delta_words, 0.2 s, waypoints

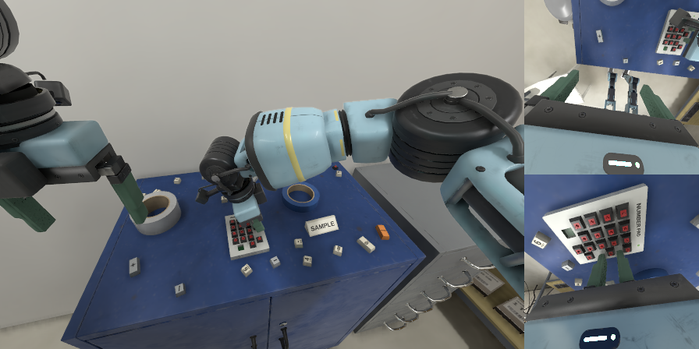R -11 398 311, 29 95 8, -24 0 97, 19. L -224 199 166, 0 100 0, 99 0 11, 110. Base. Camera 430, 0 62 79, 100 0 0

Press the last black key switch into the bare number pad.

R right 8 up 19 away 7 ccw 1 open 4 L right 0 B500500500
